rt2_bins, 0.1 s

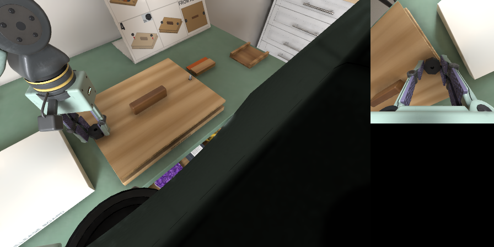R 515 -26 75, -1 1 -100, 56 83 0, 37. Base. Head -41 56. Camera 208 -47 419, 43 -37 -83, -66 -75 0

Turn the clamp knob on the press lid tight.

0 128 128 128 128 128 108 195 128 128 128 128 128
